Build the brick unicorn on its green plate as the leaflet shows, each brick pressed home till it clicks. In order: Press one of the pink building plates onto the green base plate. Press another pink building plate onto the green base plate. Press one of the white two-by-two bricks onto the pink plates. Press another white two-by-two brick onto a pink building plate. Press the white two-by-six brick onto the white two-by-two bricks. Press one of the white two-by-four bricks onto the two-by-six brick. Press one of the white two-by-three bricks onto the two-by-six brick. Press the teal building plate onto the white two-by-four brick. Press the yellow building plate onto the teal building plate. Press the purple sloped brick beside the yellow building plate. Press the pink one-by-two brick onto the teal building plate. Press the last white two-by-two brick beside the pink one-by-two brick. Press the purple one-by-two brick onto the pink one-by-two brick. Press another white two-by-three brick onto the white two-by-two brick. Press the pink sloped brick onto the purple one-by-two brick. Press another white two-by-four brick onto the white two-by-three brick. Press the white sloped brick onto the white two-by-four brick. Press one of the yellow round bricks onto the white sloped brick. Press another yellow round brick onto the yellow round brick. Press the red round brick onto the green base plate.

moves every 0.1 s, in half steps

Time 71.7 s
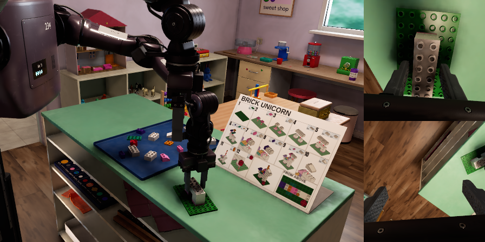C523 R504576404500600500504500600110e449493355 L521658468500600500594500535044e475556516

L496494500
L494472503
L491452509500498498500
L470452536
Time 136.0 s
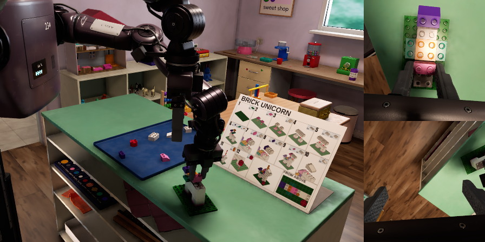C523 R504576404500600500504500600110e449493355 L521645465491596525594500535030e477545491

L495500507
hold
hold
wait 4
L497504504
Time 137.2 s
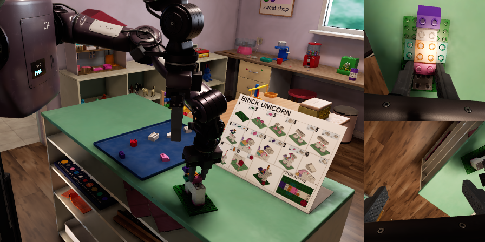C523 R504576404500600500504500600110e449493355 L521647465491596525594500535030e477546490

hold
L496510502
L496502502
L496500502
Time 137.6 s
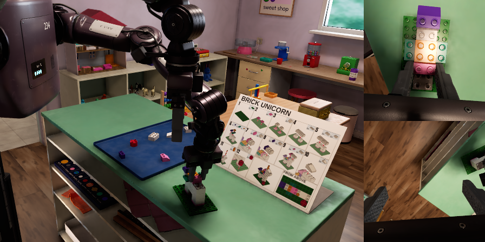C523 R504576404500600500504500600110e449493355 L521647465491596525594500535030e477546490

hold
hold
L494500503498500500514
hold
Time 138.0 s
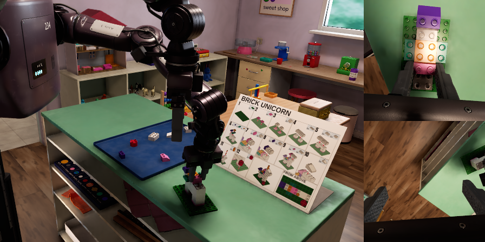C523 R504576404500600500504500600110e449493355 L521647465491597524594500535030e477546491

hold
hold
hold
hold
L496494502500498498500
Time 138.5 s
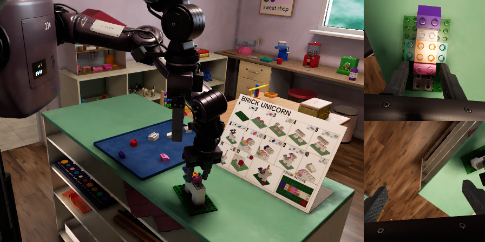C523 R504576404500600500504500600110e449493355 L521647465491597524594500535044e477546491

L498472500500496498500
L500452504498492498500e505466507
L497456539494482499500e508454549
L492472580492474497500
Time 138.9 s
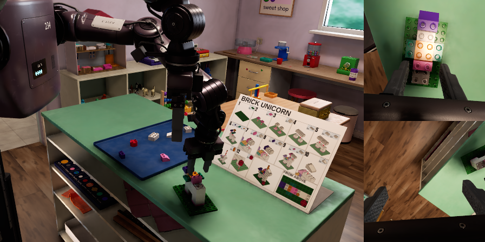C523 R504576404500600500504500600110e449493355 L521640468491597522591500542044e478539498

L491488602491470495500
L491498606489468495500
L491506604491468495500
L490508600491470495500
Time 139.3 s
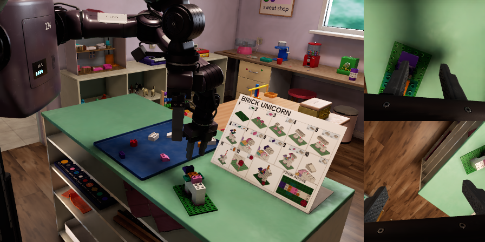C523 R504576405500600500504500600110e449493355 L520639490490599513579500562044e476536524

L490510598493470493500e470500586
L490510600493470493500
L490510600493470493500
L491512602493470493500
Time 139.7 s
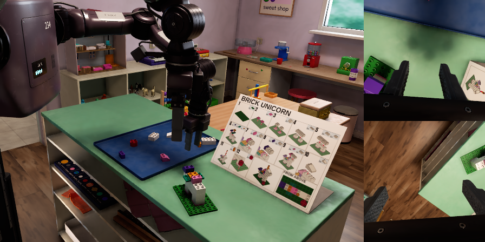C523 R504576404500600500504500600110e449493355 L518641510493600506564500576044e467537544

L492510602495470491500
L492510600495470491500
L492510600495470491500
L494510599497470490500
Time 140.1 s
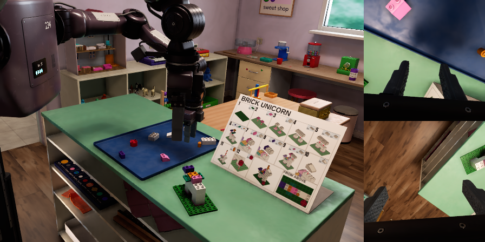C523 R504576405500600500504500600110e449493355 L517644532499600500545500589044e455539558

L492510600497470490500
L494508599497470490500
L494508599497468490500
L494508601499468488500
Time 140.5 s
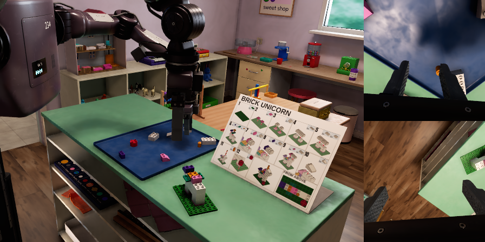C523 R504576405500600500504500600110e449493355 L516647557507600498520501598044e445541565

L492510602501470488500e476504517
L492510602501470490500
L494512599501470490500
L494514599501470490500
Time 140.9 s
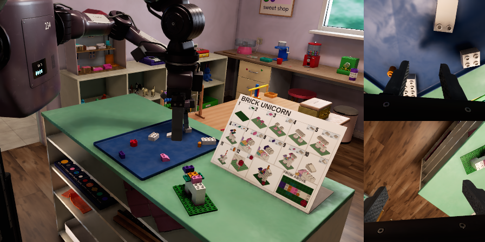C523 R504576405500600500504500600110e449493355 L515650580515599500497500600044e440542569

L495518593501470490500
L498522581502470488500
L501524556503470490500
L502520536503472490500
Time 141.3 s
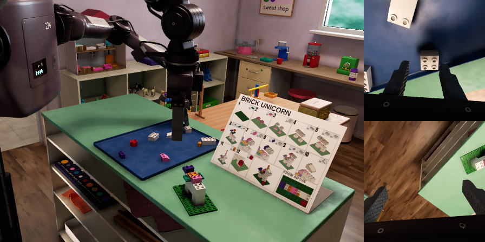C523 R504576405500600500504500600110e449493355 L514655598522597506474500597044e439547569

L502512514503482494500
hold
hold
hold
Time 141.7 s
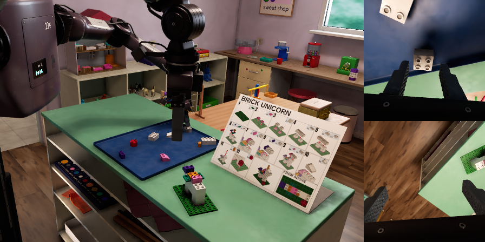C523 R504576405500600500504500600110e449493355 L515657600524597509466500594044e439548568

hold
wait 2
L497496494
hold
hold
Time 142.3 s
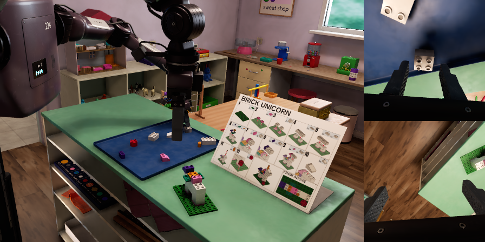C523 R504576405500600500504500600110e449493355 L515657600524597509466500594044e439548568

L500502498
L502508498
L502510498
L500510496
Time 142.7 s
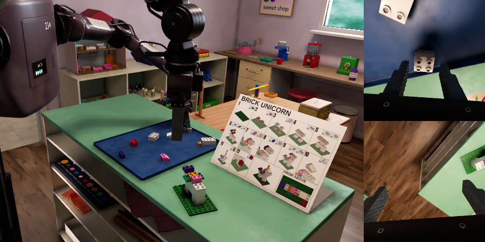C523 R504576405500600500504500600110e449493355 L516659600524597509466500594044e440550567

L500510498
L500510498
L502516498
L504520500
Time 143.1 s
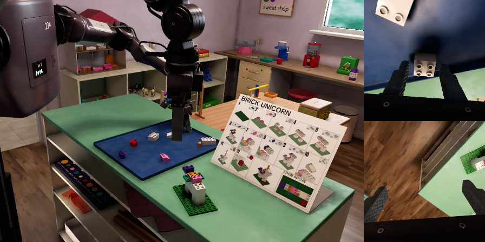C523 R504576405500600500504500600110e449493355 L516661600524597509466500594044e442552566

L502514498
hold
L498496498
hold
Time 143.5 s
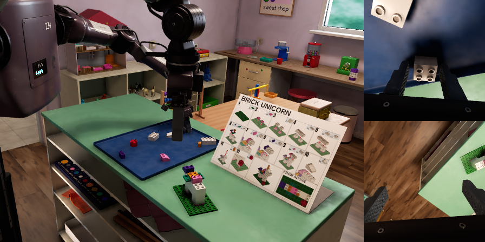C523 R504576405500600500504500600110e449493355 L517664600524597509466500594044e444554564

L496496499500500500460
L498496496500500500460
L498496496500500500460
L498496498500500498461
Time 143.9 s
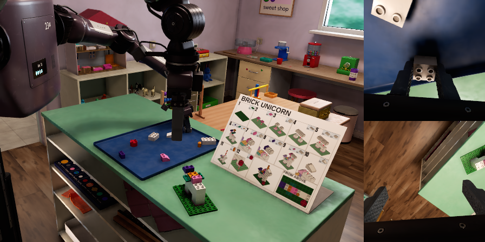C523 R504576405500600500504500600110e449493355 L517664600524597509466500594032e444554564

hold
hold
L496494497
L489472495e495480511
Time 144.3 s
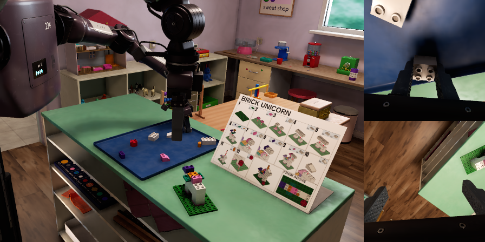C523 R504576405500600500504500600110e449493355 L517664600525597508467500594030e443554565

L486448488500502500500e483458522
L485438460500512500500e469454528
L487440427500524500500
L494452406500530502500
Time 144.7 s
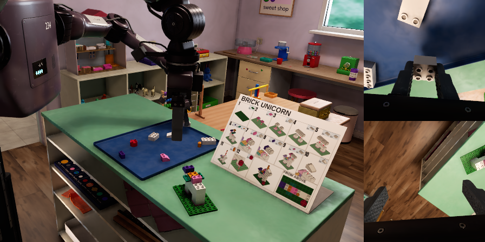C523 R504576405500600500504500600110e449493355 L515652592526596506475500597030e435544571

L501468395500532502500
L505478391500532500500
L507482390500532500500
L505486391500532500500
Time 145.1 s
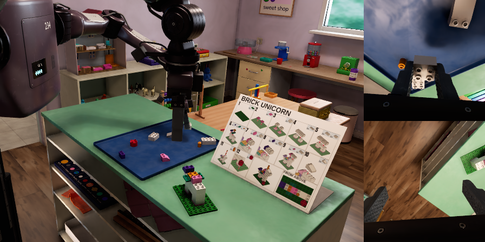C523 R504576405500600500504500600110e449493355 L516647569526597501499500600030e433541572

L505486391500532500500
L505486391498532500500e529494486
L505486391498532500500e538492481
L505486393500530500500
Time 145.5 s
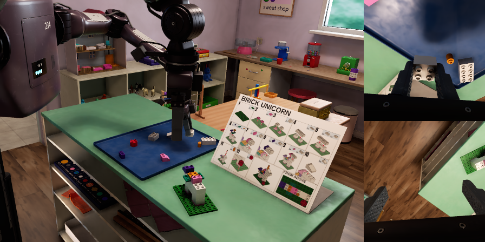C523 R504576405500600500504500600110e449493355 L518644545525597494524500597030e438540570

L505486393500530500500
L505486391500532500500
L503486391500532500500
L503486393500530500500e552494463
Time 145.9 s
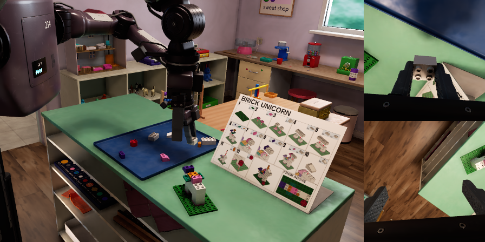C523 R504576405500600500504500600110e449493355 L519642522523597488546500589030e446541565

L505486393500530500500
L505484393500532500500
L503486391500532500500
L503486391498530500500
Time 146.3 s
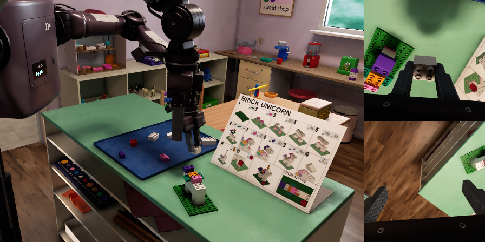C523 R504576405500600500504500600110e449493355 L521639498520597483566500575030e457540556

L503488393500530500500e554496435
L505490393500532498500e555494427
L505492395500532498500
L502498401500530500500
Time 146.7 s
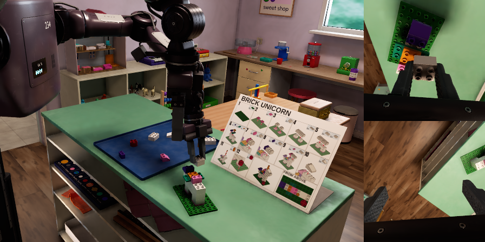C523 R504576405500600500504500600110e449493355 L523637475515597479582500557030e468539542

L501504411500530500500
L502512433500532500500
L501516460498530500500
L500510482498518498500
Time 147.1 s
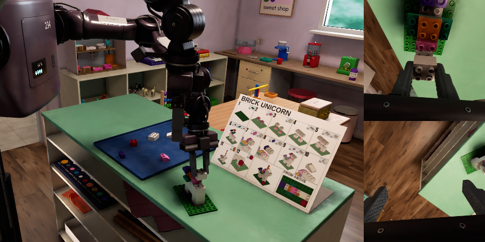C523 R504576404500600500504500600110e449493355 L523640459509597476593500537030e474541529

hold
hold
hold
hold
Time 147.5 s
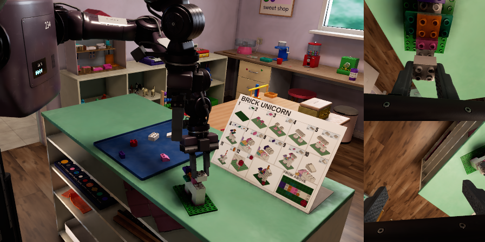C523 R504576405500600500504500600110e449493355 L523640459509596475594500534030e474541529

hold
hold
L498500502
hold
hold
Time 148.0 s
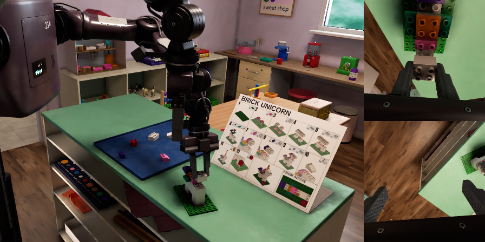C523 R504576404500600500504500600110e449493355 L524640459509596475594500535030e474541529

hold
L498506500
L498512500500498500500
L496520500
